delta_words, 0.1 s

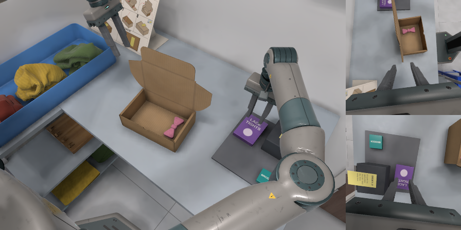R 277 715 513, -2 100 -1, -77 -1 64, 37. L -205 577 734, 26 95 -17, -52 -1 -86, 50. Base. Camera 828, -2 81 59, 100 3 0

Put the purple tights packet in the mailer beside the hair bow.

R right 7 down 49 away 5 cw 1 tipright 1 L right 0 B500500500
